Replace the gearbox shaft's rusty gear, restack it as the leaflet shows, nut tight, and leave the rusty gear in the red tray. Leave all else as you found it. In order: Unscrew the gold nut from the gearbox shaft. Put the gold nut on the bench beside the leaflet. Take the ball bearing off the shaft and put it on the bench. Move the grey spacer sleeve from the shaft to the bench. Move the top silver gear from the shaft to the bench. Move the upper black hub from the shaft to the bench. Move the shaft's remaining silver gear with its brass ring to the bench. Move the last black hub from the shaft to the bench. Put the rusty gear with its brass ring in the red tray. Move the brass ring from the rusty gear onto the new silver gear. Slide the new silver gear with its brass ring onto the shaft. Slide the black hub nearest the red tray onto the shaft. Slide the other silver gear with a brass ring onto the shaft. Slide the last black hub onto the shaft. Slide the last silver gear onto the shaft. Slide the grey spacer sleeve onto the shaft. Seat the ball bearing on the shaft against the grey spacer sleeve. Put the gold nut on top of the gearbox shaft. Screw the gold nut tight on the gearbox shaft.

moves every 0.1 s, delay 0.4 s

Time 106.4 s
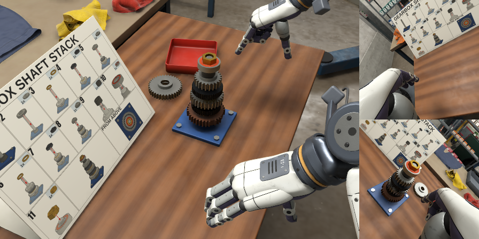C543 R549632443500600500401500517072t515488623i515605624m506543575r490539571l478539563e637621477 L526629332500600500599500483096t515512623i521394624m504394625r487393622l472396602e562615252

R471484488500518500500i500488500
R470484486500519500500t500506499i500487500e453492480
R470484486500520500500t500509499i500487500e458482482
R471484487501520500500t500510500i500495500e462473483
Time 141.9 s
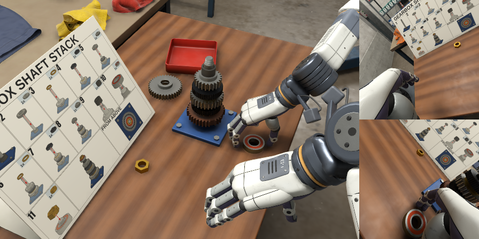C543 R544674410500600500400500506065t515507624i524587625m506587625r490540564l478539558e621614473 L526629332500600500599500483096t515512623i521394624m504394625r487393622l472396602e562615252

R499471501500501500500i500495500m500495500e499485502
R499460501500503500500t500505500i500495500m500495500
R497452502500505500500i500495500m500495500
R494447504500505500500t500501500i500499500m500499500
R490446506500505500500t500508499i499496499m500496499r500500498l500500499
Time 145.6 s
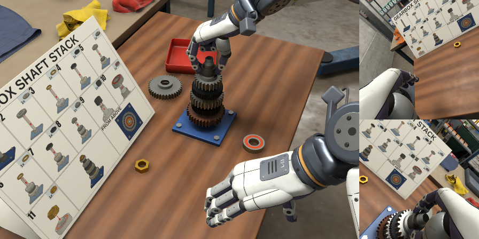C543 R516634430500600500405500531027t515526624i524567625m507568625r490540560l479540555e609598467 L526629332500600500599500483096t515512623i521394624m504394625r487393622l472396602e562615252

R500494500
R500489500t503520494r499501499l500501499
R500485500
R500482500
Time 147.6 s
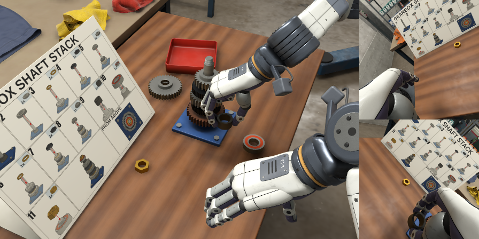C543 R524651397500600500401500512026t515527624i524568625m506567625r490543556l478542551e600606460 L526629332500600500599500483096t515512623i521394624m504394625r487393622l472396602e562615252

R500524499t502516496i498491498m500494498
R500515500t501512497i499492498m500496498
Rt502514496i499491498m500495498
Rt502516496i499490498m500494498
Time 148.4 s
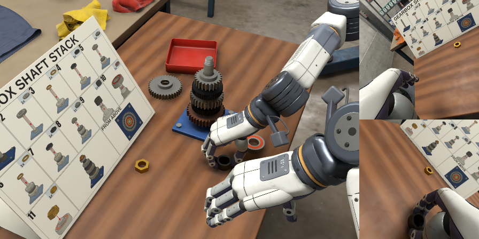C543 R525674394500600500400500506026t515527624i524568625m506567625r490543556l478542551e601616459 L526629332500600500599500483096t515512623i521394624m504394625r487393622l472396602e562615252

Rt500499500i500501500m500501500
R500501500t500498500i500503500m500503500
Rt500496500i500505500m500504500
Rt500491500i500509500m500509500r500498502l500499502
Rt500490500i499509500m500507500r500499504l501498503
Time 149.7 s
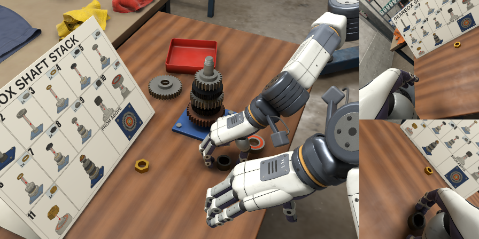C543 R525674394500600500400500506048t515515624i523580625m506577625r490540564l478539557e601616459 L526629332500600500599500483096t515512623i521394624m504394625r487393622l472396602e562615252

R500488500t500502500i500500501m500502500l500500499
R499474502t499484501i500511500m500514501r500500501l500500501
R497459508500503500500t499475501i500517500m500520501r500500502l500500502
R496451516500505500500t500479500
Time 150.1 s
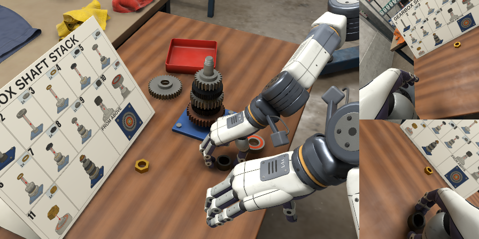C543 R525674394500600500400500506034t516526623i523576625m506572624r490541564l479539557e601616459 L526629332500600500599500483096t515512623i521394624m504394625r487393622l472396602e562615252

R494447523500506500500r500500502l500500502
R492447528500506500500t500496500i500502500
R491447532500507500500e507472508
R491449534500507500500
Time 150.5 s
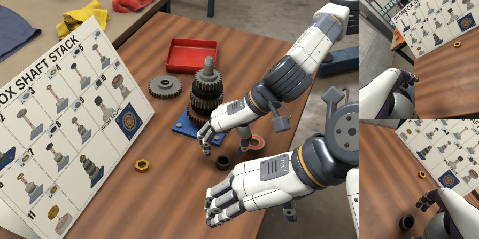C543 R524660397500600500400500510070t515505624i523590626m506590625r490540565l479539559e601610460 L526629332500600500599500483096t515512623i521394624m504394625r487393622l472396602e562615252

R490452537500507500500
R490456539500506500500
R490467540501506500500
R490480537501505500500
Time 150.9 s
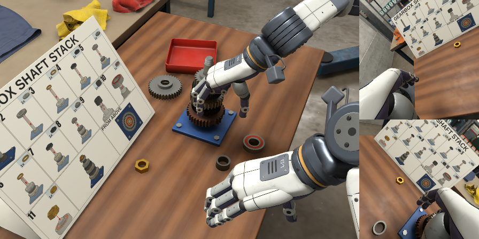C543 R521637411500600500402500519077t515501624i523593626m506592625r490540566l478539560e605600464 L526629332500600500599500483096t515512623i521394624m504394625r487393622l472396602e562615252

R492502529500505500500
R494518521500504500500
R497531512500504500500
R498532505
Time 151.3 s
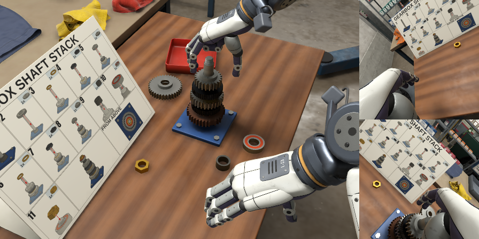C543 R517626426500600500404500527077t515501624i523593626m506592625r490540566l478539560e608594466 L526629332500600500599500483096t515512623i521394624m504394625r487393622l472396602e562615252

R500527501
R500519500
R500510500
hold
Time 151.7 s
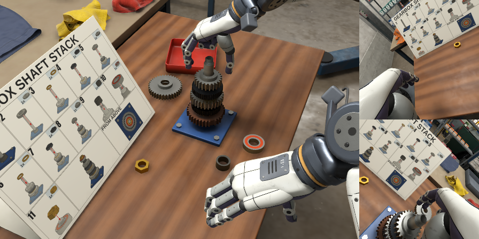C543 R516635430500600500405500531076t515501624i524593626m506592625r490540566l478539560e609598467 L526629332500600500599500483096t515512623i521394624m504394625r487393622l472396602e562615252

R500500500
Rt500507500i500494500m500493500
Rt500512500i500489500m500488500
Rt500512500i500489500m500488500
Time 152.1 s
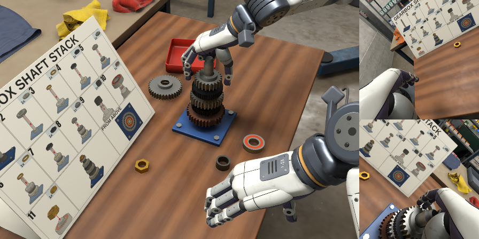C543 R516640430500600500405500531076t515501624i523593626m506592625r490540566l478539560e610600468 L526629332500600500599500483096t515512623i521394624m504394625r487393622l472396602e562615252

Rt500511500i500489500m500490500
Rt500505500i500501500m500499500r500500499l500500499
Rt501515499i499497500m500495499r500500497l500500497
Rt502525496i499492499m500491497l501500497
Rt502525496i499489499m500489497r500500497
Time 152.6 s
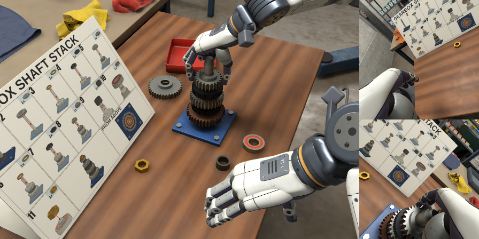C543 R516640430500600500405500531058t515509624i524583626m506582626r490540566l478539560e610600468 L526629332500600500599500483096t515512623i521394624m504394625r487393622l472396602e562615252

Rt502527495i499486498m500485496r500500497l501501498
Rm500485497l501501498
Rr500500497l500500498
Rr500500497l500500498
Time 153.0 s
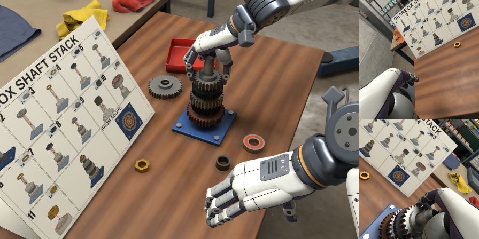C543 R516640430500600500405500531056t515512624i523583626m506582625r490540563l479539557e610600468 L526629332500600500599500483096t515512623i521394624m504394625r487393622l472396602e562615252

hold
Rr500501497l500501498
R500497500
R500492500
R500486500r499501499l500501498
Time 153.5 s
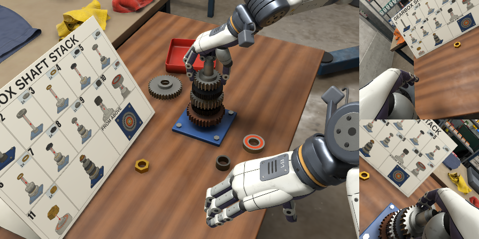C543 R516640430500600500405500531056t515511624i524582625m506582625r490540559l479540554e610600468 L526629332500600500599500483096t515512623i521394624m504394625r487393622l472396602e562615252

R500480499
R500474499
R500466499r500501499
R500461499
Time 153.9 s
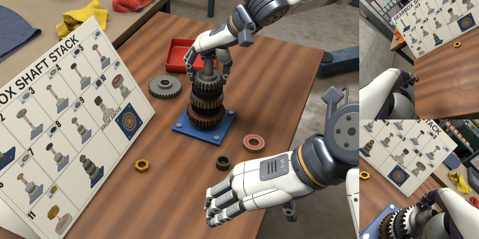C543 R516639430500600500405500531056t515511624i524582625m506581625r490541557l479541552e610600468 L526630332500600500599500483096t515512623i521394624m504394625r487393622l472396602e562615252

R499461498
R497469492500499500500
R493479484500498500500
R487497473500496500500
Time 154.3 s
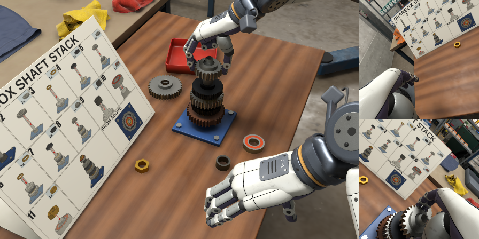C543 R516627430500600500405500531056t515511624i524582625m506581625r490543556l478542551e609595467 L526629332500600500599500483096t515512623i521394624m504394625r487393622l472396602e562615252

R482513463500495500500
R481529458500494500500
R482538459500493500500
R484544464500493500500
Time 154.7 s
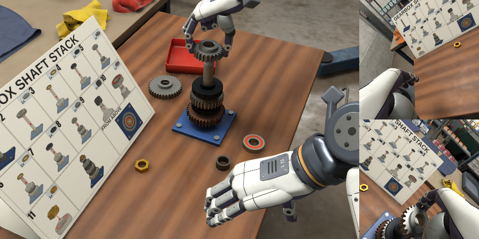C543 R513619425500600500404500528056t515511624i524582625m506581625r490543556l478542551e604592463 L526629332500600500599500483096t515512623i521394624m504394625r487393622l472396602e562615252

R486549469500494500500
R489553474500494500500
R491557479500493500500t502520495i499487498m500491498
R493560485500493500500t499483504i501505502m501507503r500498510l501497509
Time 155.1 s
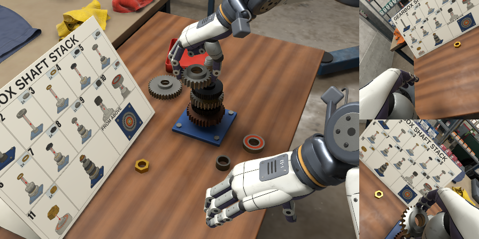C543 R506630411500600500402500521056t515511624i524582625m506581625r490543556l478542551e595597455 L526630332500600500599500483096t515512623i521394624m504394625r487393622l472396602e562615252

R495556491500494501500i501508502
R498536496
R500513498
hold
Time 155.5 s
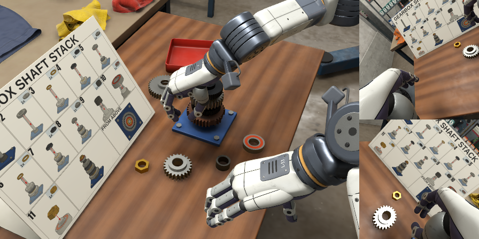C543 R502651401501600500401500512011t517540619i522566623m506566622r490542556l478542551e591607450 L526629332500600500599500483096t515512623i521394624m504394625r487393622l472396602e562615252

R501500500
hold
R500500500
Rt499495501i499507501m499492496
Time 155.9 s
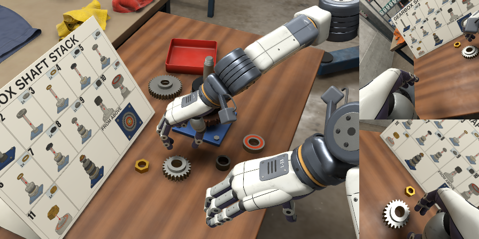C543 R501663399500600500400500508043t515518625i523576626m507575625r490541566l479539559e591611449 L526629332500600500599500483096t515512623i521394624m504394625r487393622l472396602e562615252

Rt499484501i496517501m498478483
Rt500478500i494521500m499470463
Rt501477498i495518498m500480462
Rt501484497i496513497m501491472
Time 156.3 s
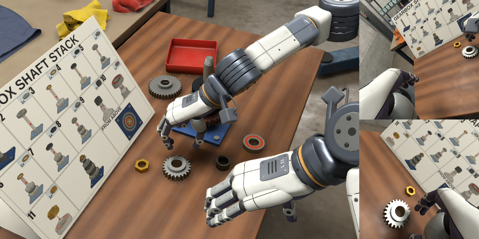C543 R501664399500600500400500508043t515518625i523576626m507575625r490541566l479539559e591611449 L526629332500600500599500483096t515512623i521394624m504394625r487393622l472396602e562615252

Rt500492498m501499486
Ri498504499m501499492
hold
hold
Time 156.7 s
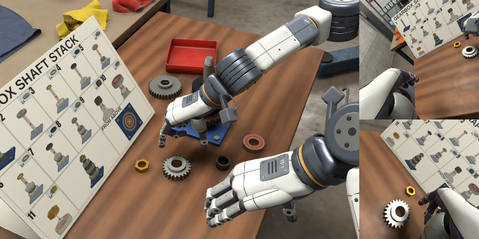C543 R501663399500600500400500508065t515493624i517600626m505545585r490541566l479539559e591611449 L526629332500600500599500483096t515512623i521394624m504394625r487393622l472396602e562615252

R500489501498502501500t500505501i500495501
R501477502496505502500i500495501
R502462505493508503500t500507501i500495501
R505453508492510503500t500510502i500495501m500500499
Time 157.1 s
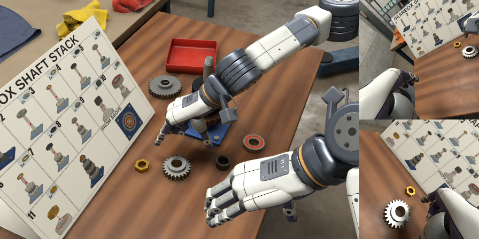C543 R501663399500600500400500508071t515488623i515604624m506543574r490541566l479539559e591611449 L526629332500600500599500483096t515512623i521394624m504394625r487393622l472396602e562615252

R507449513491512503500t500503500i500503498m499500500
R510447518490513504500t500510501i500498500m500500499r500500499l500501499
R513450524490513504500t501523501i501484501m500500497r500500497l500500498
R516454529490512504500t500501500i500505499m500500501r500500501l500500501
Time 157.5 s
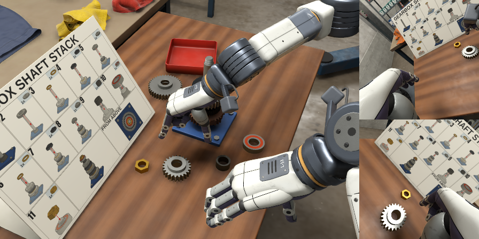C543 R501653400497600494401497516059t515495624i515594627m506543574r490541566l479539559e593607453 L526629332500600500599500483096t515512623i521394624m504394625r487393622l472396602e562615252

R519461535490512504500t500508500i500498500m500500499r500500499l500500499
R522468541490512504500t499484498i499517496m500500502r500500502l500500501
R523481544490512503500i499511497
R522495544491511503500
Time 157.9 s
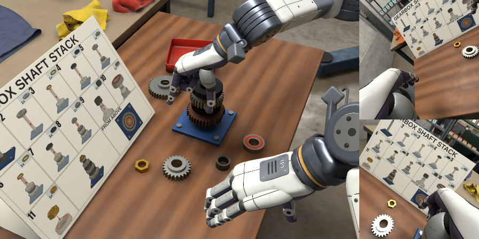C543 R506631408488597481406495535035t516512626i516580629m506543572r490541564l479539558e600601460 L526629332500600500599500483096t515512623i521394624m504394625r487393622l472396602e562615252

R517513536491510503500i500507498
R512528527492510503500i500505498
R504540515492510503500i500505498
R499545505492510503500
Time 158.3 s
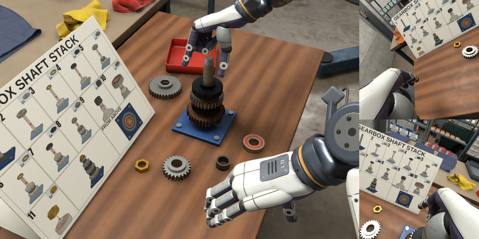C543 R515622425479593471414496550055t515498624i515592627m506543574r490541566l478539559e615600471 L526629332500600500599500483096t515512623i521394624m504394625r487393622l472396602e562615252

R496541498494508502500
R497533497496505502500i500504498
R498523497498502501500i500504498
R500517499i500504498
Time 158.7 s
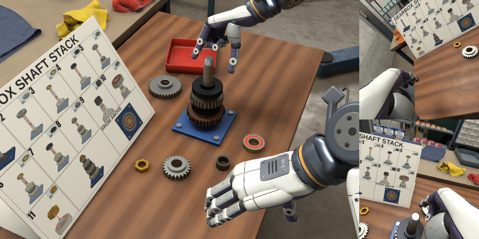C543 R518633432471589465420498560057t515496624i515593627m506543574r490541566l478539559e623607475 L526629332500600500599500483096t515512623i521394624m504394625r487393622l472396602e562615252

R500509500i500504498
Ri500504498
Ri500505498
Rt501507500i500504498
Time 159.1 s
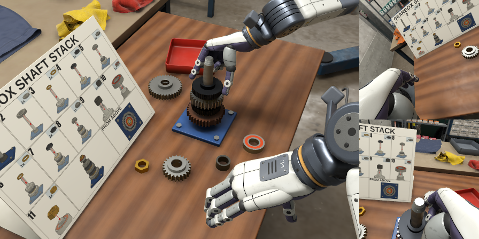C543 R516645431467586462424500565057t515496624i515593627m506543574r490541566l478539559e624611474 L526629332500600500599500483096t515512623i521394624m504394625r487393622l472396602e562615252

Rt501513500i500497498
Rt500512500
Rt500511500
Rt500499500i500493499
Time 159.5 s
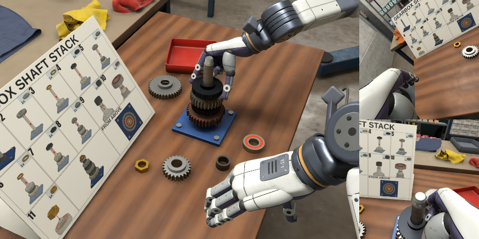C543 R516647431467587462424500565053t515500624i515593627m506543574r490541566l478539559e624611474 L526629332500600500599500483096t515512623i521394624m504394625r487393622l472396602e562615252

Rt500507500i500495500
Rt501522499i501481500m500500497r500500498l501501498
Rt502537494i502469496r500500497
Rt503541492i503465494m500500497l501500497
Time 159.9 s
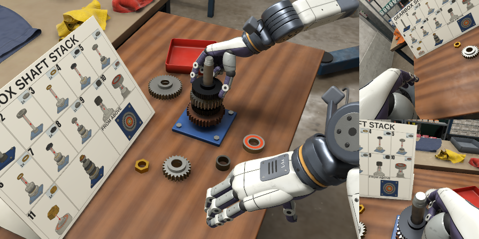C543 R517647430467587462424500565045t515506624i515589625m506543574r490541566l478539559e624611474 L526629332500600500599500483096t515512623i521394624m504394625r487393622l472396602e562615252

Rt503541491i503463493m500500497r500500497l500500498
Rm500500497r500500497l500500498
Rm500500497r500500497l500500498
Rm500500497r500500497l501501498
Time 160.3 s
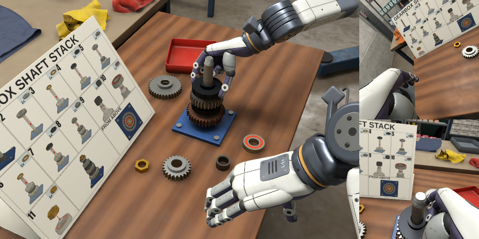C543 R516647430467587462424500565043t515508624i515587626m506543571r490541563l479539557e624611474 L526629332500600500599500483096t515512623i521394624m504394625r487393622l472396602e562615252

hold
R499497501m500500497r500501497l500501498
R499493501
R499487501
R499480501m500501498r499501498l500501498
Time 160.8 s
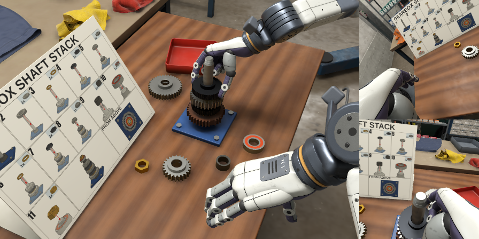C543 R516647430467587462424500565042t515508625i514587625m506543567r490541559l479540554e624611474 L526629332500600500599500483096t515512623i521394624m504394625r487393622l472396602e562615252

R500470501
R500459501
R500452502
R501445502
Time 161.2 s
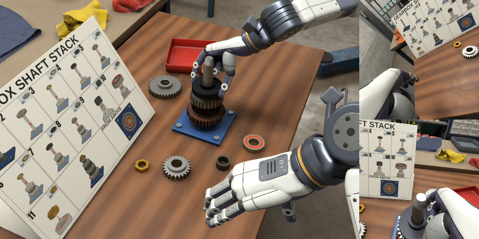C543 R516645430469587462424501565043t513508624i514587625m506544564r490542557l479541552e623611474 L526630332500600500599500483096t515512623i521394624m504394625r487393622l472396602e562615252

R502448503e497481500
R503453503e498483500
R510465503500499501500e505487503
R523480502500497501500e516493507
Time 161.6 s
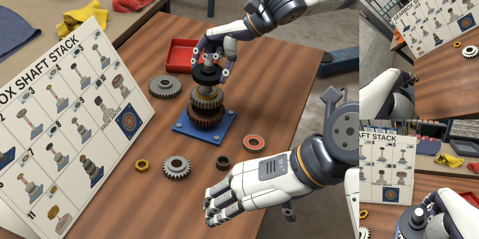C543 R516629430468587462424501565043t513508624i514587625m506544563r490542556l478542551e622606474 L526629332500600500599500483096t515512623i521394624m504394625r487393622l472396602e562615252

R536500503500495500500e532499513
R546514505500494500500e546504516
R550527506500494500500e554504516
R548534506500494500500
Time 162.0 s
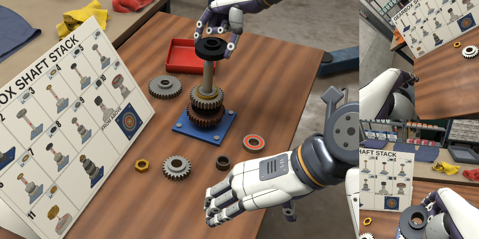C543 R520619431468587462423500564043t513508624i514587625m506544563r490542556l478542551e624601475 L526630332500600500599500483096t515512623i521394624m504394625r487393622l472396602e562615252

R544542505500494500500
R538545504500493500500
R533551504500493500500t504539491m500501500r500501500
R527553503500493500500
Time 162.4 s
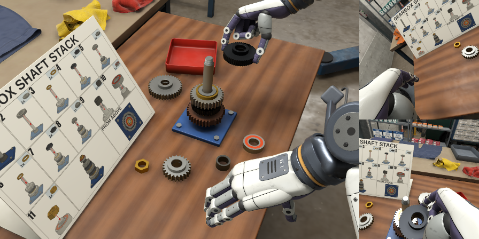C543 R539628433471587459419500558043t513508624i514587625m506544563r490542556l478542551e643603481 L526630332500600500599500483096t515512623i521394624m504394625r487393622l472396602e562616252

R520555502500494499500
R514555502500494500500
R508551501500495500500
R505543501500496500500
